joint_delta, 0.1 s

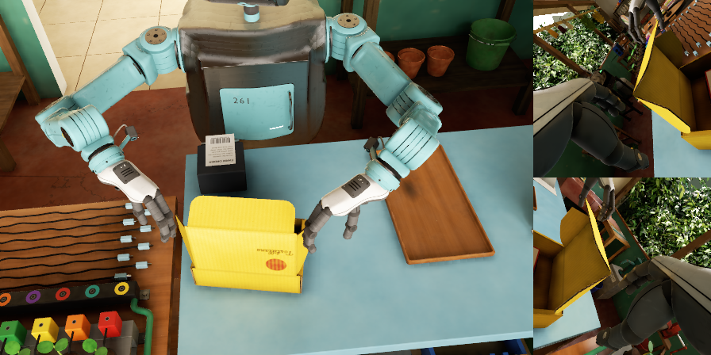R joints 86 49 -47 95 81 -66 -7, 623 -215 1071, 29 14 -95, 67 68 31, 73, tips 15 3 124, 21 90 125, 4 91 125. L joints 94 24 -48 61 90 -71 -37, 681 107 1070, 22 -23 -95, -39 87 -31, 73, tips 15 -2 125, 21 -91 125, 4 -91 125. Torso joints 225. Base. Camera 1199 -13 1796, -68 2 -73, 7 100 -4

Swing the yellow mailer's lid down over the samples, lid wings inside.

R500467486492483502525501t500500500i500500500m500500500 L499480475504507518529499t500501500i501500500m499500500 B500500500
